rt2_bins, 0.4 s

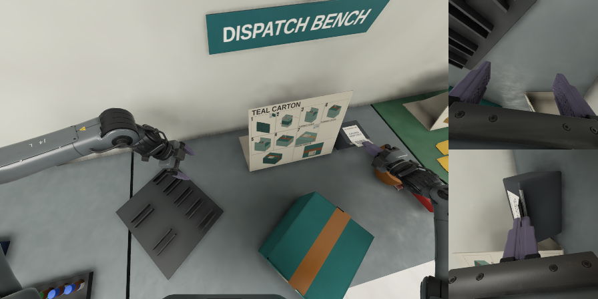R 534 -634 89, 90 22 -37, -36 -8 -93, 0. L 430 143 114, -5 -42 -91, 99 -12 0, 94. Base. Head 0 64. Camera 222 0 687, 44 0 -90, 0 -100 0

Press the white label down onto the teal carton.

0 116 125 141 128 128 128 254 128 128 128 128 128 128 0 128 128 128 128 128
